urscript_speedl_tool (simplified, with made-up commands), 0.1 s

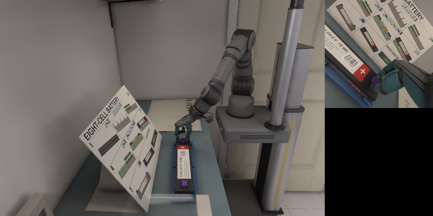R 58 478 744, -2 100 -1, -100 -2 8, 6, tips 13 27 105, 13 54 105, 6 38 52. Base. Camera 1389, -2 41 91, 100 6 0

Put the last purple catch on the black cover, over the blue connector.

speedl(in_tool([0.000, 0.000, 0.000, 0.00, 0.00, 0.00]), a=5)
rq_move(223)
set_thumb([0.000, -0.025, 0.000])
set_index([0.000, 0.020, 0.001])
set_middle([0.000, 0.000, 0.000])
set_base([0.000, 0.000, 0.00])
